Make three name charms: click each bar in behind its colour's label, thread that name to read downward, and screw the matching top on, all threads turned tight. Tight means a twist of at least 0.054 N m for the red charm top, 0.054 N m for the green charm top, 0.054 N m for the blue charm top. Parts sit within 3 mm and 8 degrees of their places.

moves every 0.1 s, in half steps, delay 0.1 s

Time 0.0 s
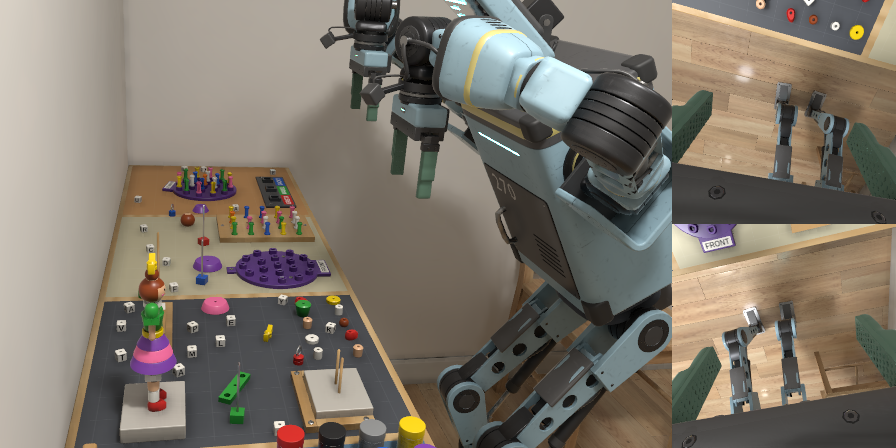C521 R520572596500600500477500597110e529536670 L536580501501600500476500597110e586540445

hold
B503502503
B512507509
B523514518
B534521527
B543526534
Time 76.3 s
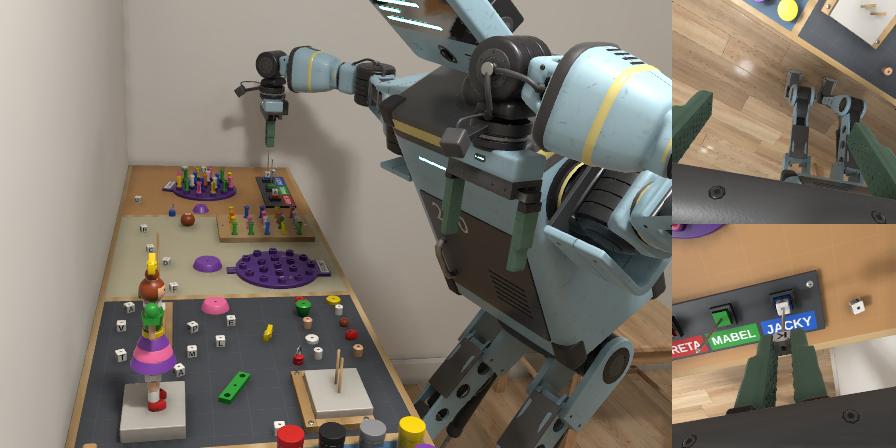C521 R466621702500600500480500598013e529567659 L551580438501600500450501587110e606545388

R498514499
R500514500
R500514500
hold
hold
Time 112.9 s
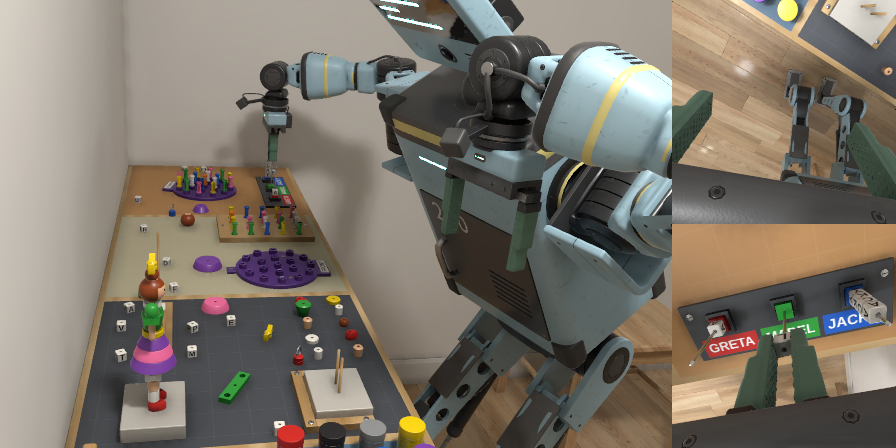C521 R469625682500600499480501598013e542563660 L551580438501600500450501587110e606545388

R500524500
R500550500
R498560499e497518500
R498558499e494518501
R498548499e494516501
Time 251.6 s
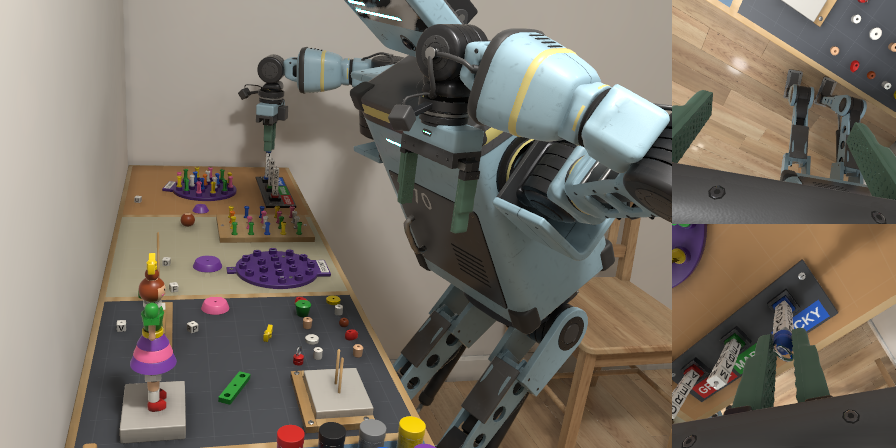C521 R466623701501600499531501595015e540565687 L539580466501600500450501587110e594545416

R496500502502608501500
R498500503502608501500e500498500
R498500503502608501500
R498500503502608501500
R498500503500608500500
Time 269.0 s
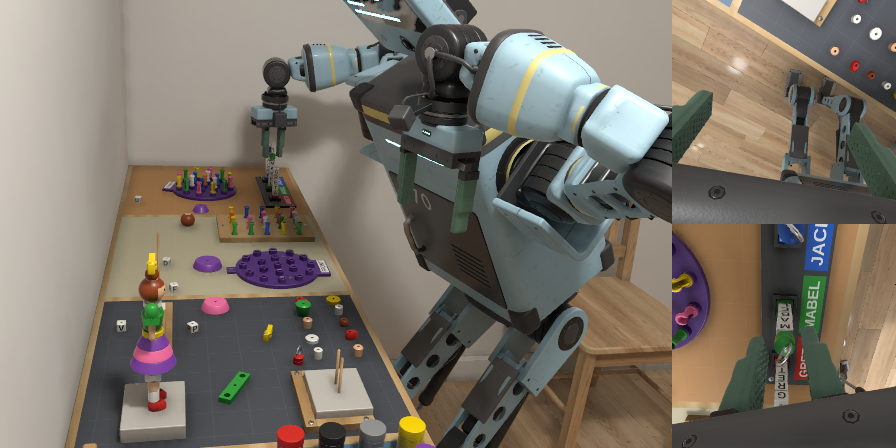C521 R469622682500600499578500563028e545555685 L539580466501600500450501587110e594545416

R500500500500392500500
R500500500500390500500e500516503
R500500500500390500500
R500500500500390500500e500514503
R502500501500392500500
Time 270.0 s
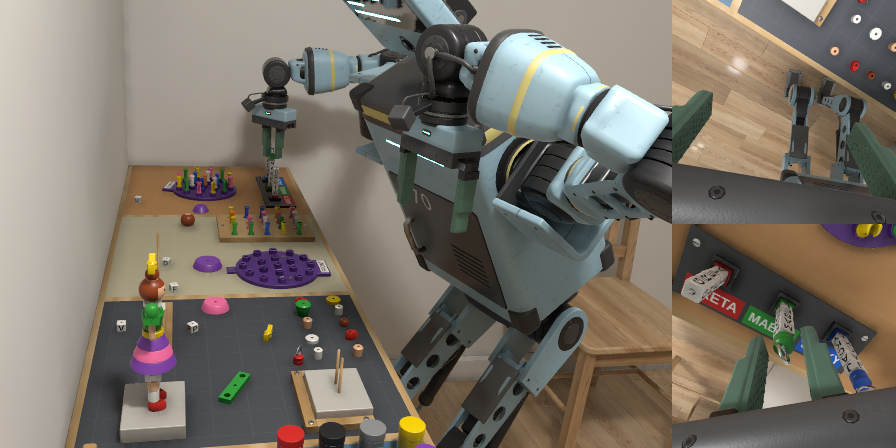C521 R469623682500600499408501540028e545561686 L539580466501600500450501587110e594545416

R500500500500392500500
R500500500500392500500e502512501
R500500500500392500500
R499500502499390502500e502512501
R499500502499390502500
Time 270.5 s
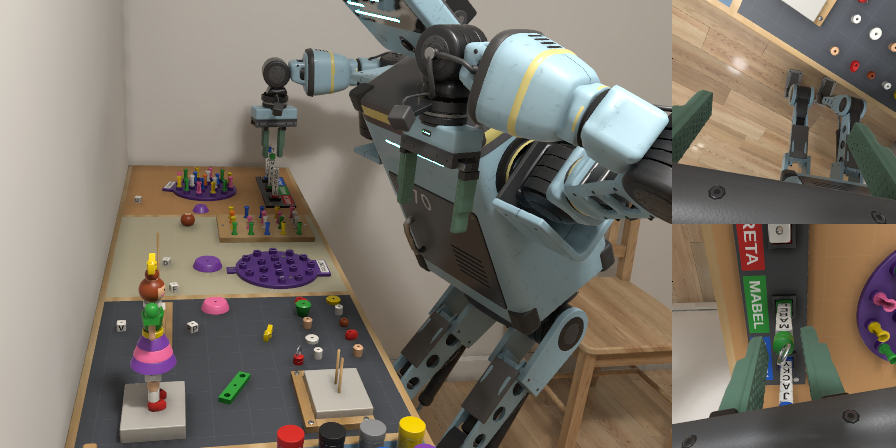C521 R469623682500600499418500443028e545564686 L539580466501600500450501587110e594545416

R500500500500392500500e502510501
R501500498500392500500
R498500499500416500500
R500500500500458500500
hold
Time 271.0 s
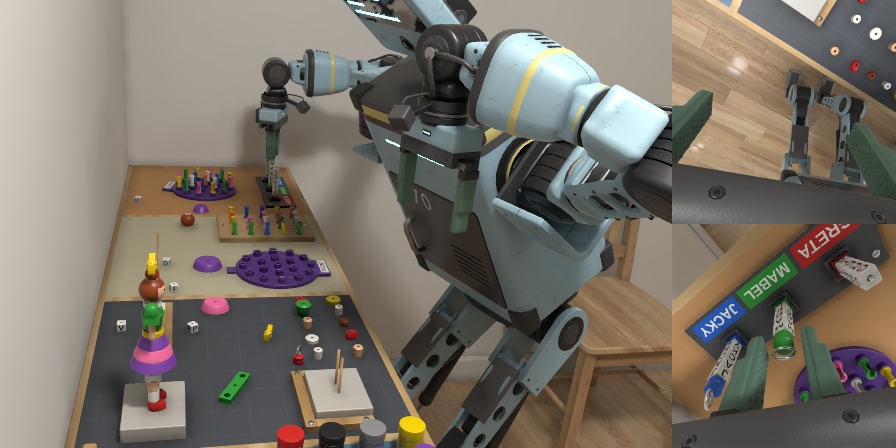C521 R469623682501600499483499401028e545565686 L539580466501600500450501587110e594545416

R500500500
R500500500500502500482
hold
hold
hold
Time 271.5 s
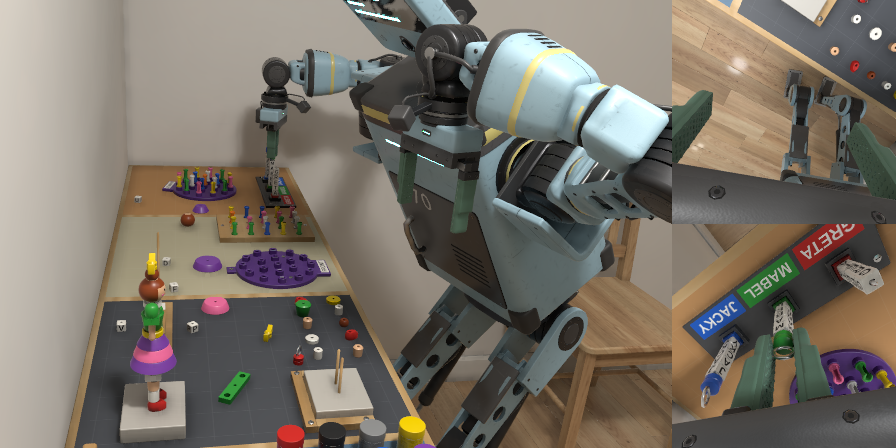C521 R469623682501600499483499401016e545565686 L539580466501600500450501587110e594545416

R500500500500524500500e497506500
R500500500500568500500
R500500500500598500500e500496500
R500500500500608500500
R500500500500610500500e498490499
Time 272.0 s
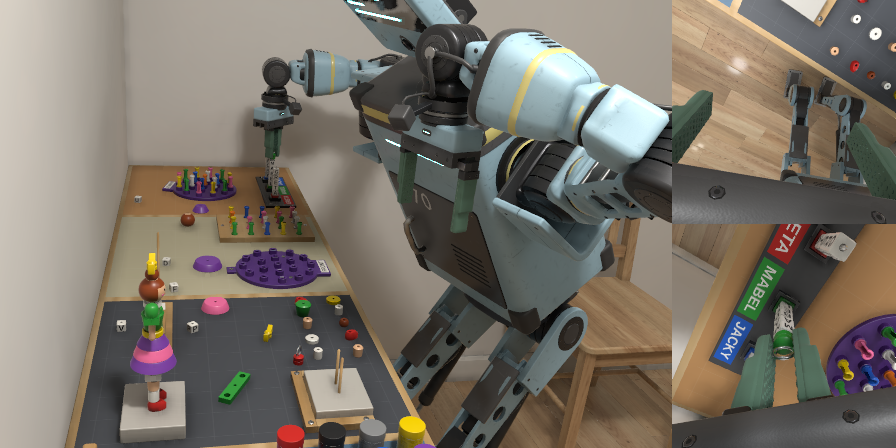C521 R469623682500600499427500431016e545564686 L539580466501600500450501587110e594545416

R500500500500610500500
R498500499500610500500e498492499
R498500499500610500500e500496500
R498500499500610500500
R498500499500610500500e498492499
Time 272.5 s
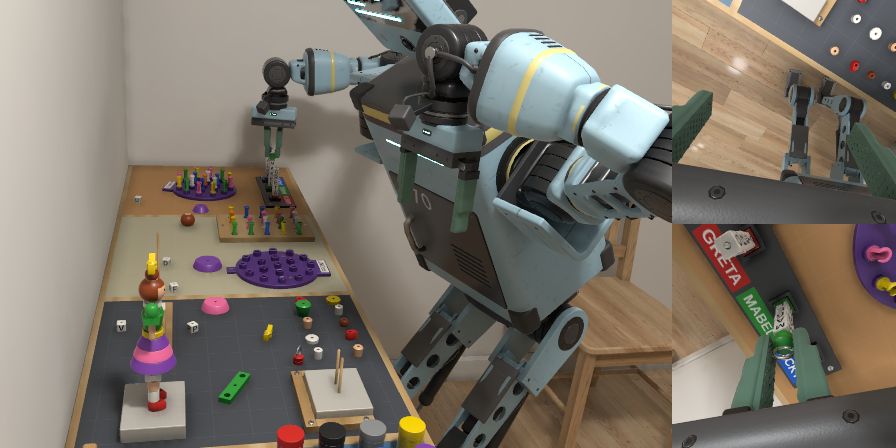C521 R469623682500600499404501527016e545562686 L539580466501600500450501587110e594545416

R498500499500610500500
R498500499500610500500e498492499
R498502499500610500500
R498502499500610500500e496490499
R497502500500610500500
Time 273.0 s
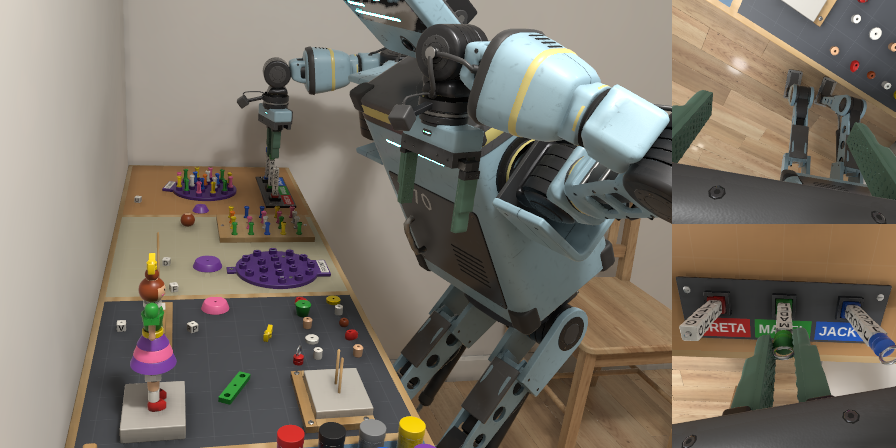C521 R469623682500600499464501593016e545560685 L539580466501600500450501587110e594545416

R497502500500610500500e496490499
R497502500500610500500
R497502500500610500500e497488498
R497502500500610500500
R497502500500610500500e497488498
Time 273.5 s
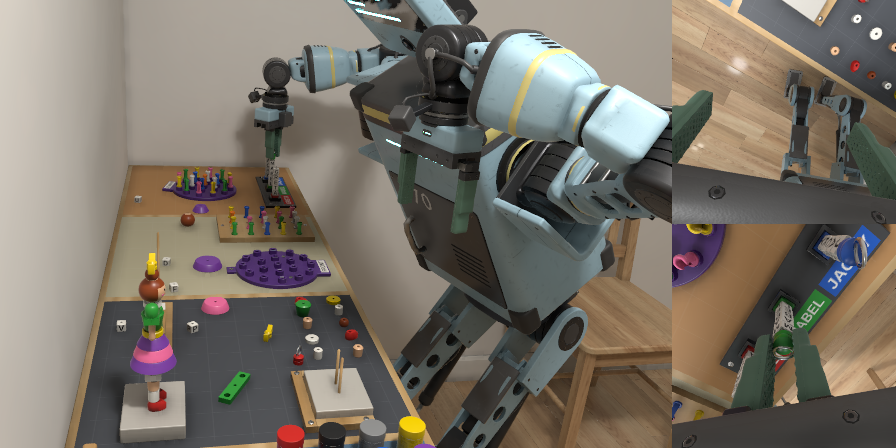C521 R469623682500600499569500572016e545555685 L539580466501600500450501587110e594545416

R497502500500610500500
R497502500500610500500e497486498
R497502500500610500500
R499502502500610500500e497486498
R499502502500608500500
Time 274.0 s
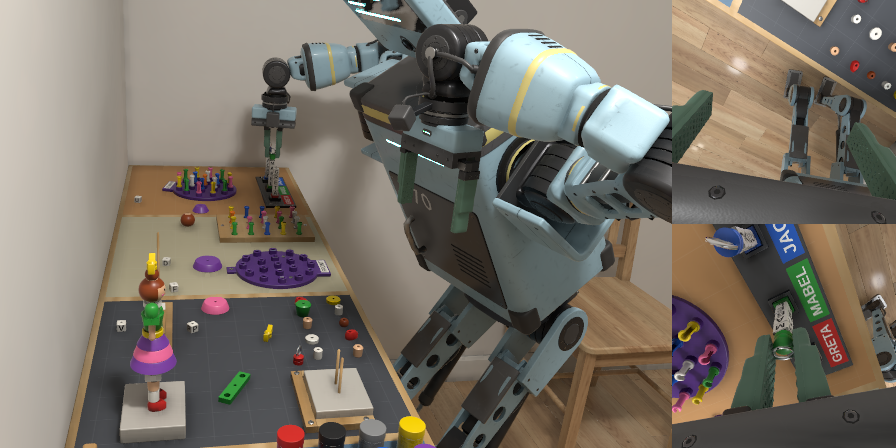C521 R469623682500600499597500477016e544551684 L539580466501600500450501587110e594545416

R500502500500610500500
R500502500500610500500e494482495
R500502500500610497500
R500504500498584499500
R500502500500542500500
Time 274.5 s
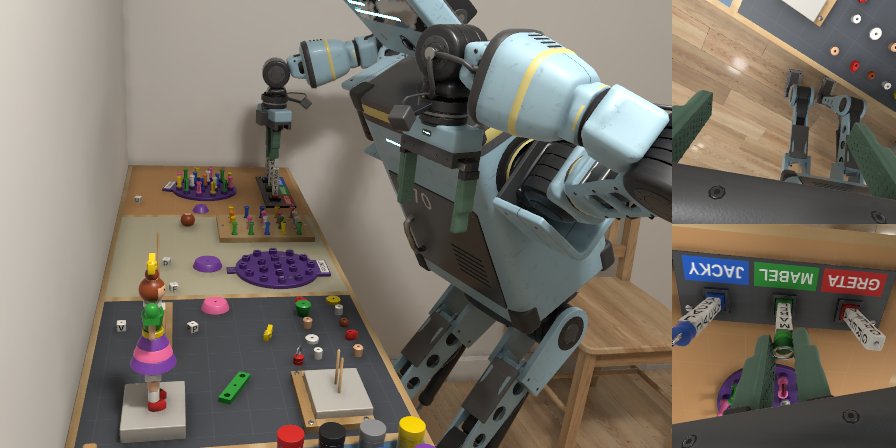C521 R469622682500600499538499407016e542546682 L539580466501600500450501587110e594545416

Re500504500
hold
hold
R500502500500500500512
hold
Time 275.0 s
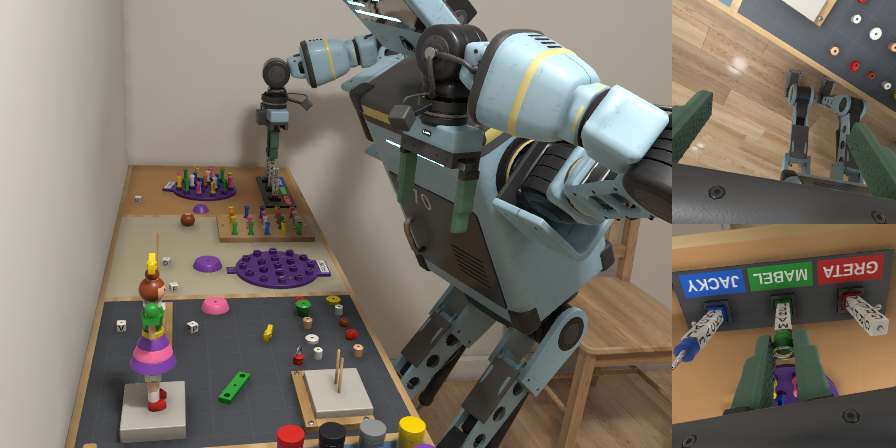C521 R469622682500600499532499405017e542546682 L539580466501600500450501587110e594545416

hold
hold
R500500500500474500500
R500500500500430500500
R500500500500400500500e505522506
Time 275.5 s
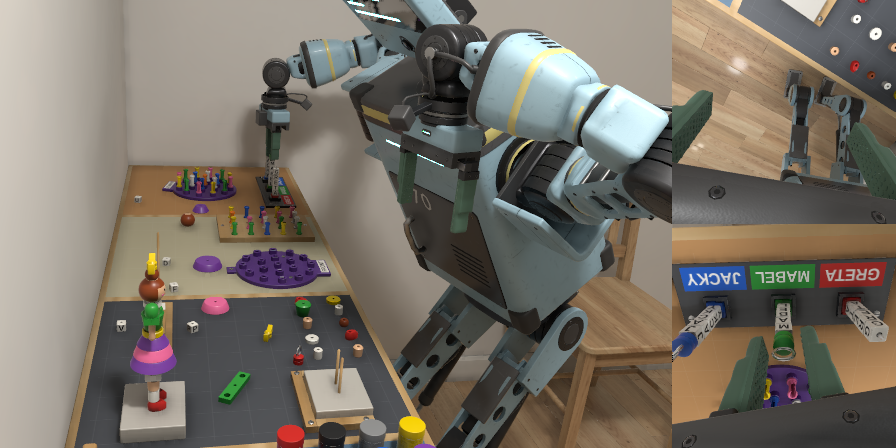C521 R469623682500600499554499416028e543547683 L539580466501600500450501587110e594545416

R500500500500392500500
R500500500500390500500e505522506
R500500500500390500500
R500500500499390502500e505520504
R500500500500390500500
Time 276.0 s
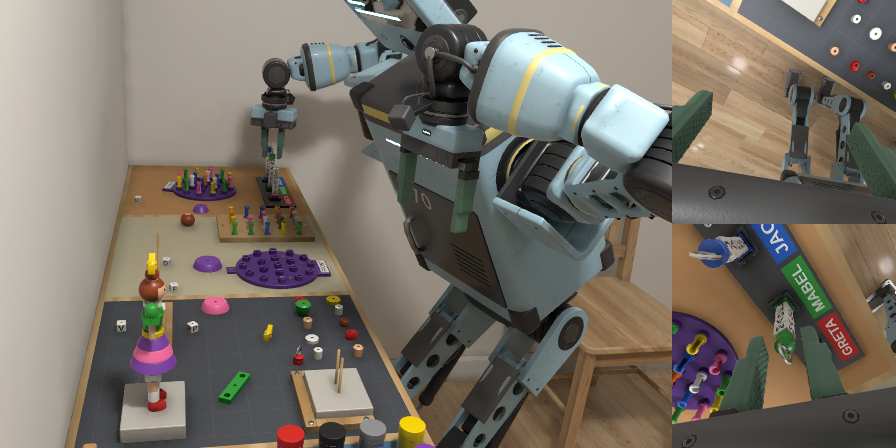C521 R469623682500600499600500503028e544553684 L539580466501600500450501587110e594545416

R500500500500390500500e502518504
R500500500500388500500
R500500503500390500500e500516503
R500500500500390500500
R500500500500390500500e500514503
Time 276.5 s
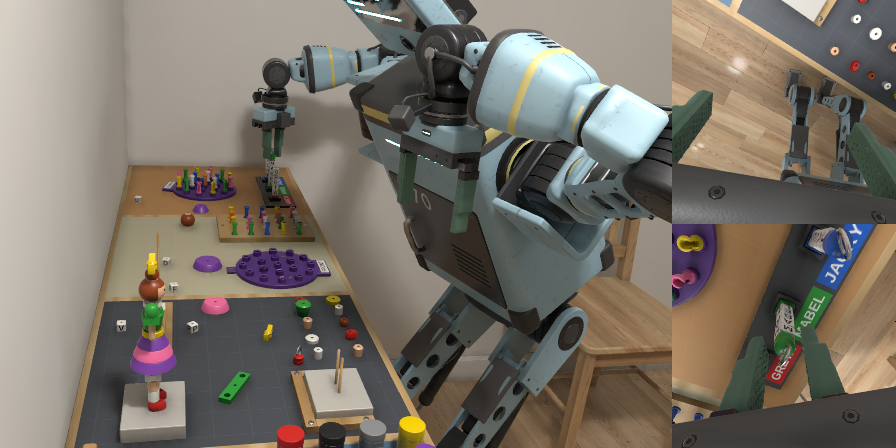C521 R469623682500600499549501587028e545557685 L539580466501600500450501587110e594545416

R500500500500390500500
R500500500500390500500e499512502
R500500500500388500500
R500498500500390500500e503518502
R499498502500390500500
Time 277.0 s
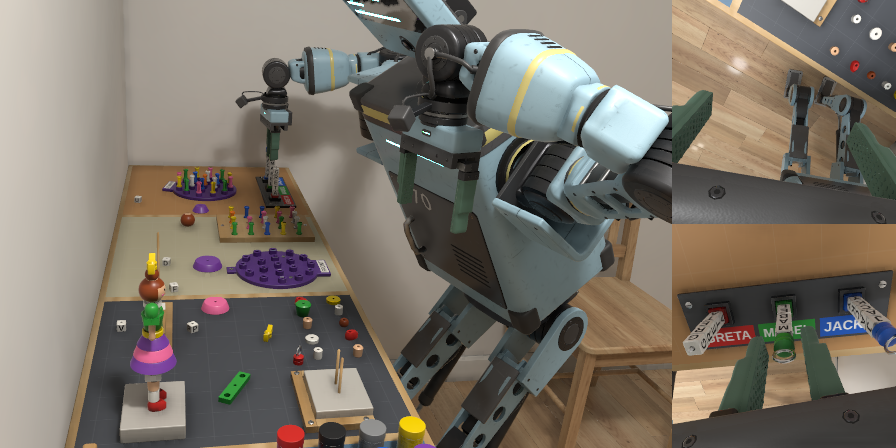C521 R469623682500600499450501586028e545560686 L539580466501600500450501587110e594545416

R500500500500390500500
R500502500500390500500e502510501
R500500500500390500500
R500500500500390500500e502512501
R500500500500392500500
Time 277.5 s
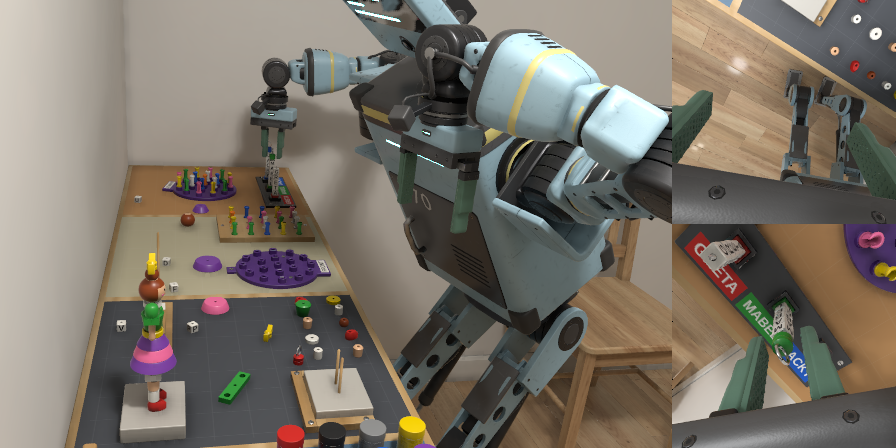C521 R469623682501600499400501501028e545563686 L539580466501600500450501587110e594545416

R500500500500390500500e502510501
R500500500500390500500
R500500500499390502500e504510501
R500500500500390500500
R500500500500390500500e502512501
